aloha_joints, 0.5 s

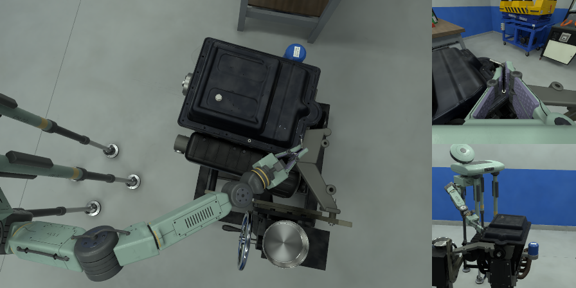R joints -46 118 -140 59 -111 -7 72, 512 830 1014, 1 95 -30, 100 -2 0, 4. Torso joints 617. Camera 476 552 1885, -14 9 -99, 56 83 0
[-0.809, 2.062, -2.451, 1.025, -1.943, -0.129, 1.263, 0.03, 0.617]

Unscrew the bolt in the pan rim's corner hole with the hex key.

[-0.854, 1.992, -2.584, 0.797, -2.263, -0.497, 1.588, 0.00, 0.618]
